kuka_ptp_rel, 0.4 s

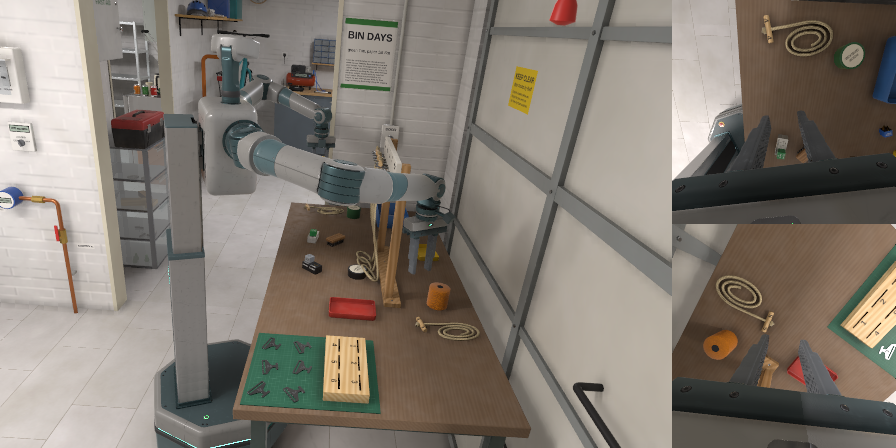R joints 101 74 -111 98 -90 79 -73, 545 -547 239, 3 -3 -100, -99 -12 -2, 48. L joints 114 63 -124 116 95 -74 -51, 518 382 268, 0 -1 -100, 98 -17 0, 44. Torso joints 827. Base. Camera -177 -1628 899, 34 86 -39, 94 -34 8

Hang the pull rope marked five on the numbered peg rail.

R: PTP_REL {A1 -6.09, A2 -4.78, A3 -1.27, A4 -10.37, A5 2.45, A6 -6.11, A7 2.84}
L: PTP_REL {A1 -7.07, A2 4.95, A3 1.02, A4 -8.50, A5 -3.09, A6 3.16, A7 -10.84}
L: GRIP(48.3)
